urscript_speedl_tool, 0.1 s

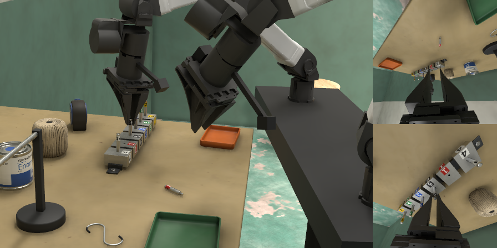R -108 392 1172, -16 98 14, -86 -7 -50, 11. L 40 321 945, -45 78 43, -69 0 -72, 24. Camera 461, 1 32 95, 100 -4 0

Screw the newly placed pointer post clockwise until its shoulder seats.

speedl(in_tool([0.023, 0.006, 0.010, -0.31, 0.13, -1.54]), a=5) # right
rq_move(180) # right
speedl(in_tool([0.000, 0.000, 0.000, 0.00, 0.00, 0.00]), a=5) # left
rq_move(175) # left
